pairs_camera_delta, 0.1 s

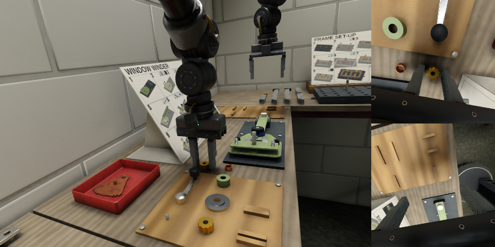R 324 -193 830, 11 95 29, 90 3 -43, 100. L 46 96 522, 11 95 29, -88 -5 48, 34. Base. Camera 1126, -11 -95 -29

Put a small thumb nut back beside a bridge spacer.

R: position x=+0 y=+0 z=+0 | L: position x=+1 y=+3 z=+0 rotation rx=+0.1 ry=+0.2 rz=+0.1 | base forward=+0 left=+0 turn_left=+0.0
